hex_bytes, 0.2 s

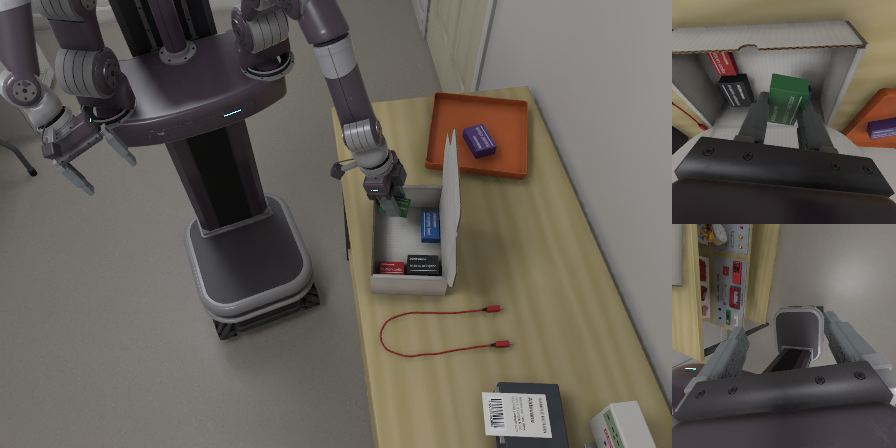R -502 859 725, 40 91 -15, -84 29 -45, 94. L 82 994 729, 32 95 -5, 28 -4 96, 37. Base. Camera 1115, -4 83 56, 100 5 0

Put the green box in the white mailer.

8008008008008008000007AC6958317B87B663AA74800800800
